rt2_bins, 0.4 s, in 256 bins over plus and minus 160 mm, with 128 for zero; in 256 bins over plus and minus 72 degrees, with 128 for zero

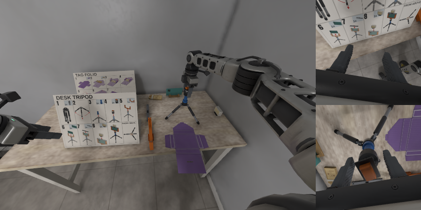R 608 -328 967, 0 0 -100, -100 9 0, 58. L 433 305 1012, 40 -32 -86, -62 -78 0, 60. Base. Head -14 41. Camera 122 -20 1341, 73 -18 -66, -24 -97 0

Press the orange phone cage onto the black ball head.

0 128 127 157 128 128 128 120 128 128 128 128 128 128 116 128 128 128 128 128
